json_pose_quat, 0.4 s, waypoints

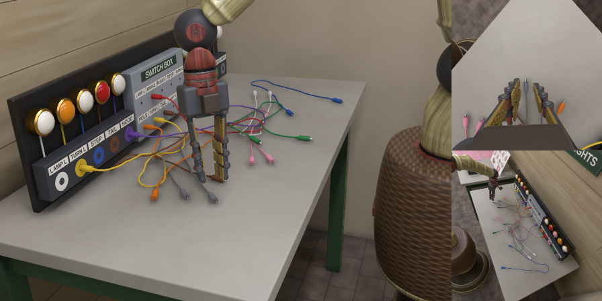R 503 341 878, -10 10 -99, 70 72 0, 30. Base. Camera 127 1161 1331, 35 -84 -42, -93 -37 -4
{"arm": {"position": [0.503, 0.341, 0.878], "rotation": [0.063, -0.374, -0.925, -0.026], "gripper": 0.030}, "base": [0.000, 0.000, 0.000]}

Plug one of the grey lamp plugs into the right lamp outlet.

{"arm": {"position": [0.516, 0.323, 0.820], "rotation": [0.062, -0.384, -0.921, -0.028]}}
